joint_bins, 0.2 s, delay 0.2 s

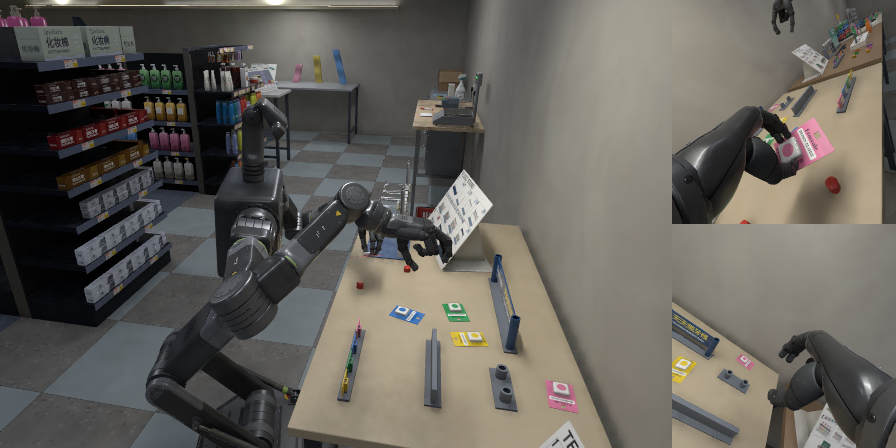R joints -6 92 41 130 64 -74 54, 427 -380 352, 42 -7 -90, 89 -16 43, 53, tips 15 13 125, 24 81 126, 7 81 125, -10 40 66, -21 39 59. L joints 19 36 -11 126 84 -70 -20, 369 98 135, 5 -48 -88, -41 79 -45, 35, tips 16 -20 124, 24 -70 125, 6 -70 125, -10 -43 56, -22 -42 51. Torso joints 280. Base. Camera 161 -1260 827, 6 91 -40, 100 -6 1

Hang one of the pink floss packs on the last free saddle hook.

128 128 128 128 128 128 128 141 128 128 128 128 128 128 128 128 128 128 128 128 128 128 128 81 112 163 132 150 155 113 54 128 128 128 128 128 128 128 128 128 128 128 128 128 128 128 128 128 128 128
